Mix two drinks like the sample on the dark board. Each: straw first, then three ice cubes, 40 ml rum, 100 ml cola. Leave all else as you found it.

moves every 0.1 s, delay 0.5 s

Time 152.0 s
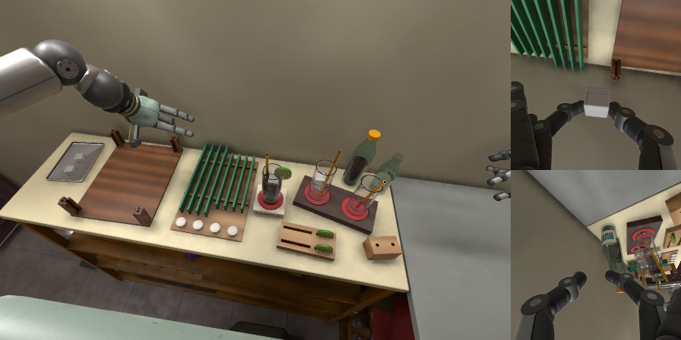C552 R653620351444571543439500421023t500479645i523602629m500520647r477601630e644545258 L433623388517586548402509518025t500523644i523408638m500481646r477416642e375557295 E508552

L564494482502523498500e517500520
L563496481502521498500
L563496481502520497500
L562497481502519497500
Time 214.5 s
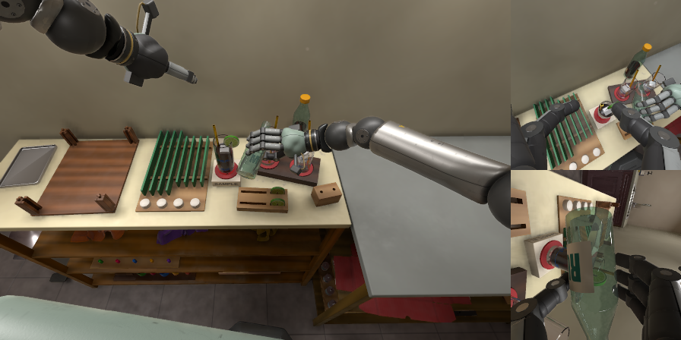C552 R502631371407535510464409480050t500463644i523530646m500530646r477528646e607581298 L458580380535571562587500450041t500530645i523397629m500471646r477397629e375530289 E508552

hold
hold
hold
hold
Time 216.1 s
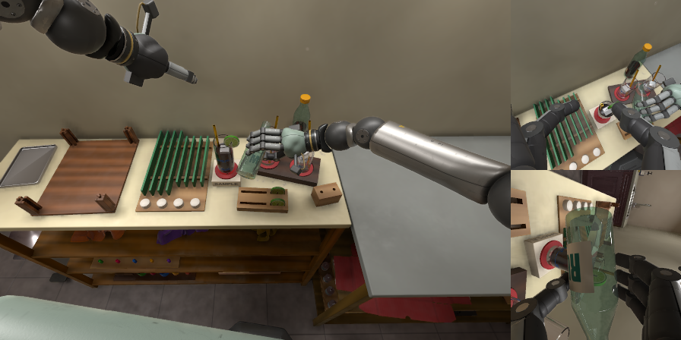C552 R502631371407535510464409480050t500463644i523530646m500530646r477528646e607581298 L458580380535571562587500450041t500530645i523397629m500471646r477397629e375530289 E508552

R501494499490500504500
R501491498491500504500
R501491499492500504500
R501493499494500503500
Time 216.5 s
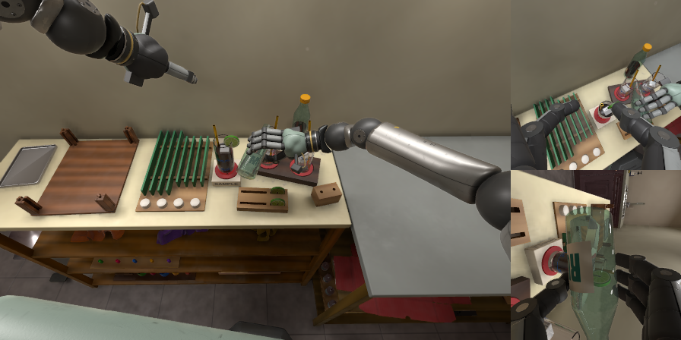C552 R503634372405530505470405494050t500463644i523530646m500530646r477528646e601584299 L458580380535571562587500450041t500530645i523397629m500471646r477397629e375530290 E508552

R501495500497500501500
R501497499498500501500
hold
R501498498
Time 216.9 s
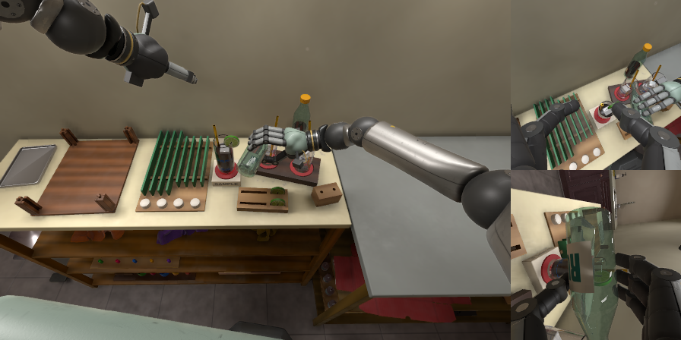C552 R503632372403524500476403508050t500463644i523530646m500530646r477528646e599585300 L458580380535571562587500450041t500530645i523397629m500471646r477397629e375530289 E508552

R501497499499500500500
hold
hold
R501498498499500501500
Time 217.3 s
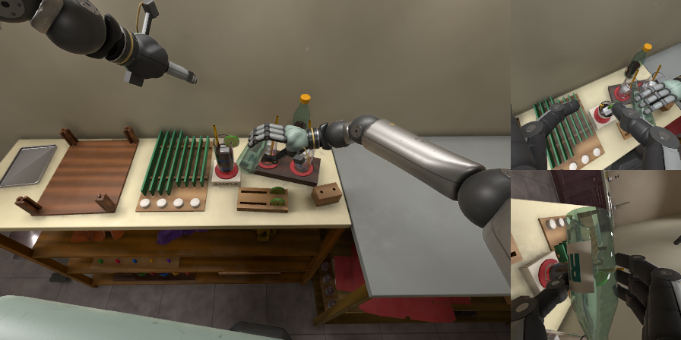C552 R503630373402522499478403514050t500463644i523530646m500530646r477528646e598585300 L458580380535571562587500450041t500530645i523397629m500471646r477397629e375530289 E508552

hold
R501497498
R501497498499500500500
hold
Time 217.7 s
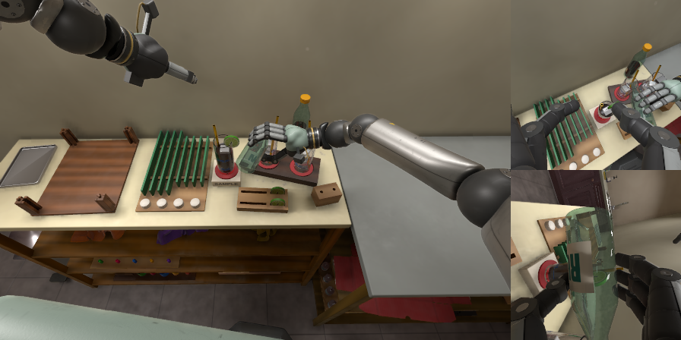C552 R503630373402522499478404515050t500463644i523530646m500530646r477528646e598585301 L458580380535571562587500450041t500530645i523397629m500471646r477397629e375530289 E508552

R501498499
R501497499499500501500
R501498499
R501501498503500499500
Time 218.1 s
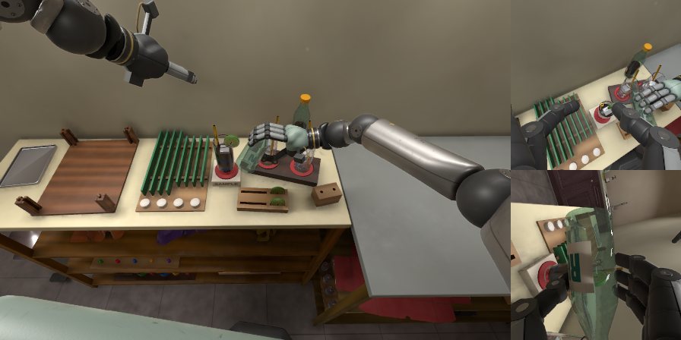C552 R503630373402521499479404516050t500463644i523530646m500530646r477528646e598585301 L458580380535571562587500450041t500530645i523397629m500471646r477397629e375530289 E508552

R501504497507500497500
R501508496512500495500
R500512496515500494500
R500513496517500493500
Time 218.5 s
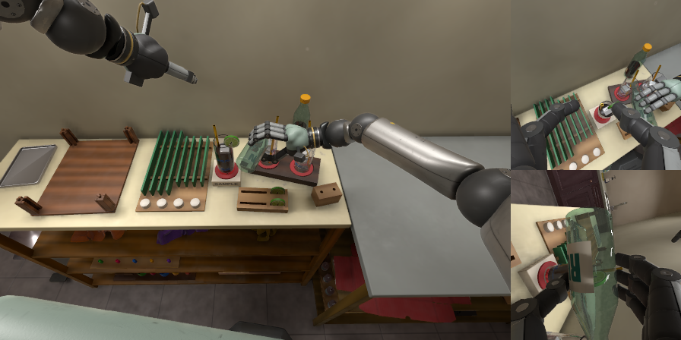C552 R503629373402521498479404517050t500463644i523530646m500530646r477528646e598585301 L458580380535571562587500450041t500530645i523397629m500471646r477397629e375530289 E508552

R501512497517500493500
R501505498515500494500
R500499498513500495500
R501493497511500495500
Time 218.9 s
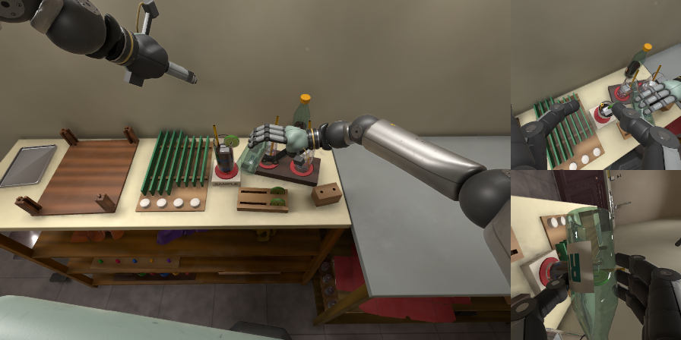C552 R503633372403526501474403505050t500463644i523530646m500530646r477528646e600584300 L458580380535571562587500450041t500530645i523397629m500471646r477397629e375530289 E508552

R501489497509500496500
hold
R501496498e500495502
hold
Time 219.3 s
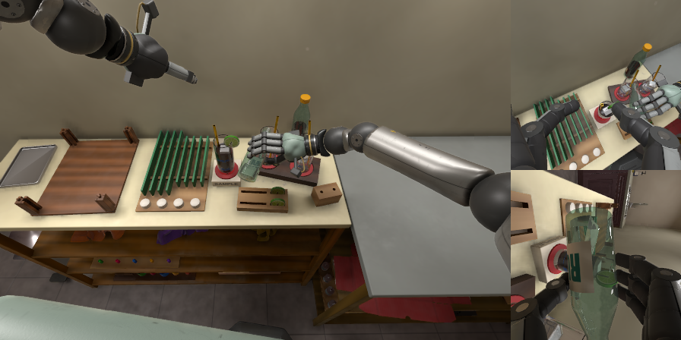C552 R503637372406534509465408482050t500463644i523530646m500530646r477528646e604584298 L458580380535571562587500450041t500530645i523397629m500471646r477397629e375530289 E508552

hold
hold
hold
hold
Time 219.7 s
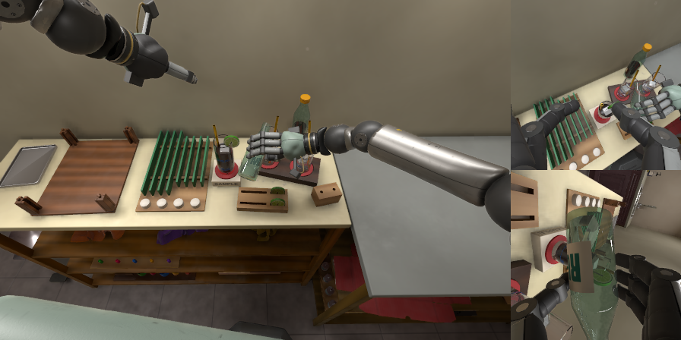C552 R503635372408537512461412473050t500463644i523530646m500530646r477528646e606581298 L458580380535571562587500450041t500530645i523397629m500471646r477397629e375530290 E508552

hold
hold
hold
hold
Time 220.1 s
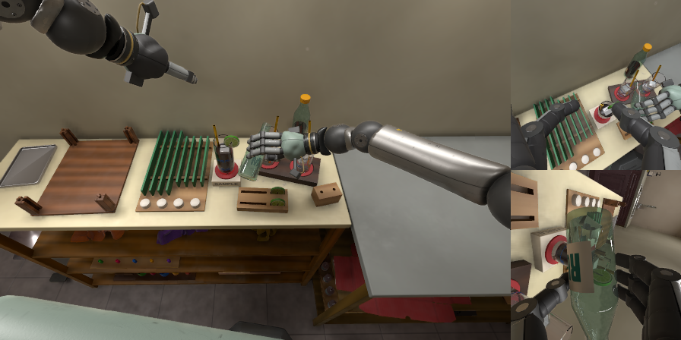C552 R503635372408537512461412473050t500463644i523530646m500530646r477528646e606581298 L458580380535571562587500450041t500530645i523397629m500471646r477397629e375530289 E508552

hold
hold
hold
hold
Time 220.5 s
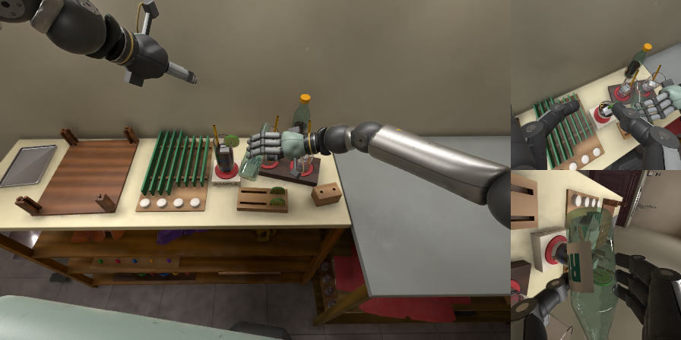C552 R503635372408537512461412473050t500463644i523530646m500530646r477528646e606581298 L458580380535571562587500450041t500530645i523397629m500471646r477397629e375530290 E508552

hold
hold
hold
hold
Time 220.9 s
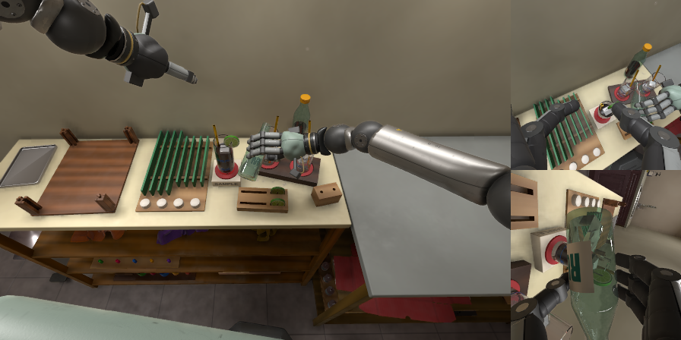C552 R503635372408537512461412473050t500463644i523530646m500530646r477528646e606581298 L458580380535571562587500450041t500530645i523397629m500471646r477397629e375530290 E508552

hold
hold
hold
hold
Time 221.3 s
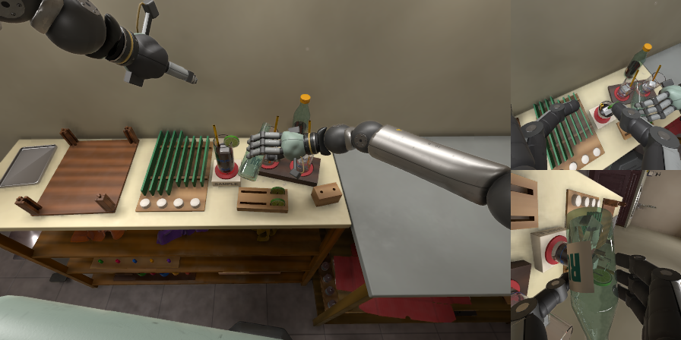C552 R503635372408537512461412473050t500463644i523530646m500530646r477528646e606581298 L458580380535571562587500450041t500530645i523397629m500471646r477397629e375530290 E508552

hold
hold
hold
hold
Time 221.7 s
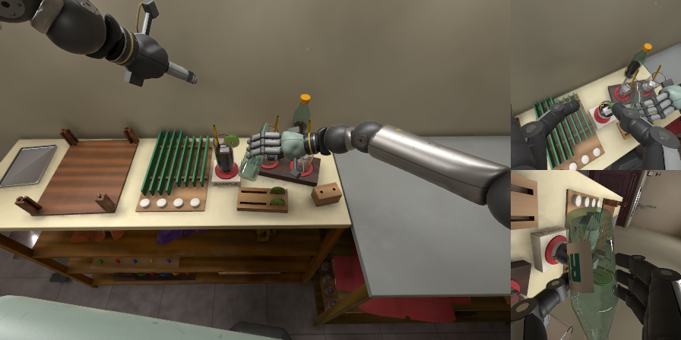C552 R503635372408537512461412473050t500463644i523530646m500530646r477528646e606581298 L458580380535571562587500450041t500530645i523397629m500471646r477397629e375530290 E508552

hold
hold
hold
hold
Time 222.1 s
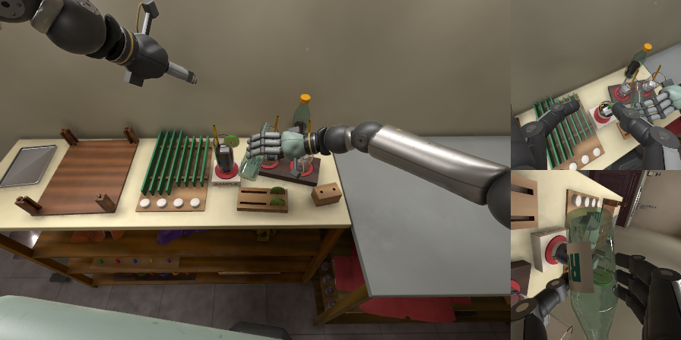C552 R503635372408537512461412473050t500463644i523530646m500530646r477528646e606581298 L458580380535571562587500450041t500530645i523397629m500471646r477397629e375530290 E508552

hold
hold
hold
hold
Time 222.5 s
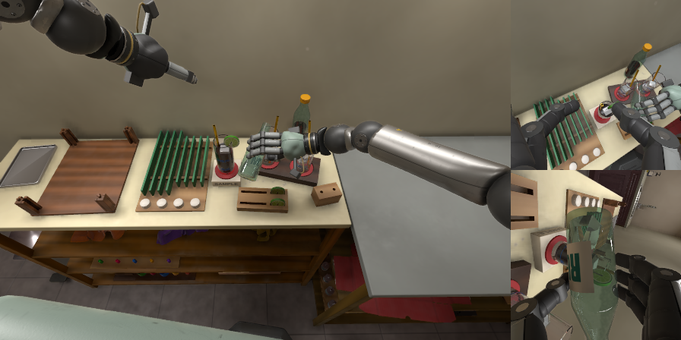C552 R503635372408537512461412473050t500463644i523530646m500530646r477528646e606581298 L458580380535571562587500450041t500530645i523397629m500471646r477397629e375530290 E508552

hold
hold
hold
hold
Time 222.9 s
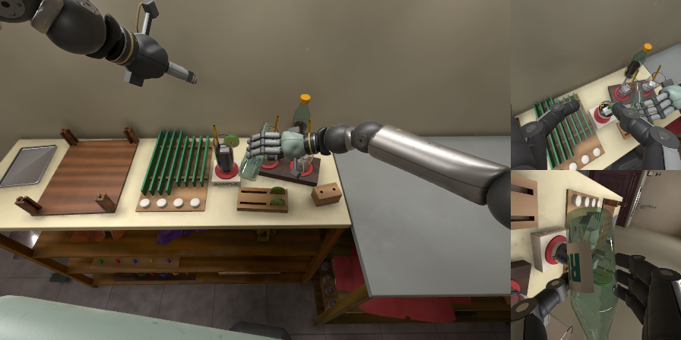C552 R503635372408537512461412473050t500463644i523530646m500530646r477528646e606581298 L458580380535571562587500450041t500530645i523397629m500471646r477397629e375530290 E508552

hold
hold
hold
hold
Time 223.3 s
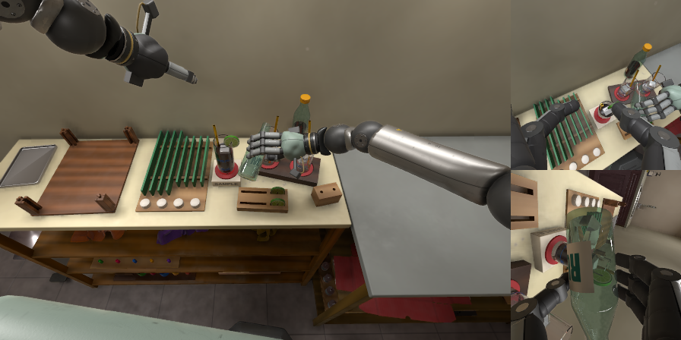C552 R503635372408537512461412473050t500463644i523530646m500530646r477528646e606581298 L458580380535571562587500450041t500530645i523397629m500471646r477397629e375530290 E508552

hold
hold
hold
hold
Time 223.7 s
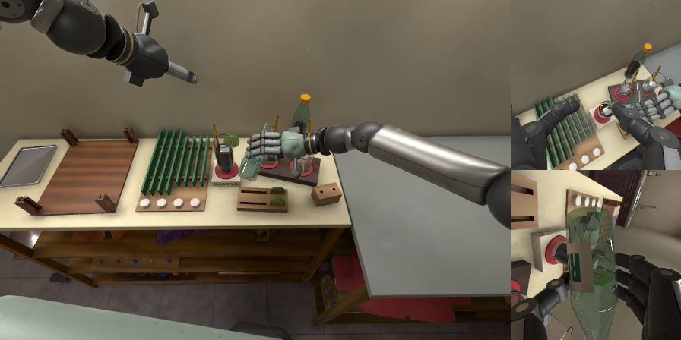C552 R503635372408537512461412473050t500463644i523530646m500530646r477528646e606581298 L458580380535571562587500450041t500530645i523397629m500471646r477397629e375530290 E508552

hold
hold
hold
hold
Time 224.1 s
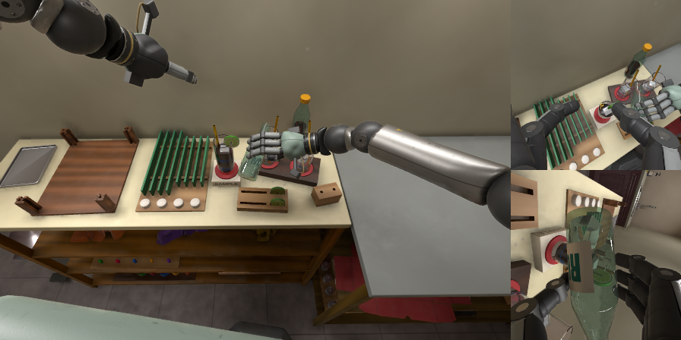C552 R503635372408537512461412473050t500463644i523530646m500530646r477528646e606581298 L458580380535571562587500450041t500530645i523397629m500471646r477397629e375530290 E508552

hold
hold
hold
hold
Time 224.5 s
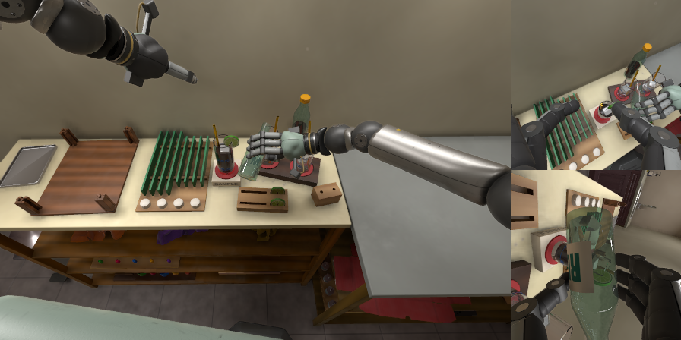C552 R503635372408537512461412473050t500463644i523530646m500530646r477528646e606581298 L458580380535571562587500450041t500530645i523397629m500471646r477397629e375530290 E508552

hold
hold
R501498499496500502500
R501497500491500504500
